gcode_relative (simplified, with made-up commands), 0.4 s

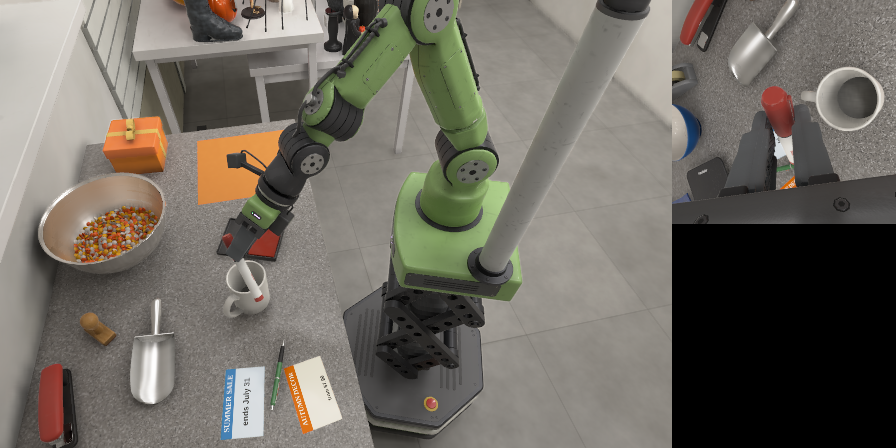R 410 264 222, 49 34 -80, -11 -89 -44, 18. Camera 176 673 834, 9 -62 -78, -99 -16 0

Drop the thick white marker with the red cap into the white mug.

G91 G1 X47.1 Y-19.6 Z5.9 A-13.9 B-7.0 C4.7 S9.1
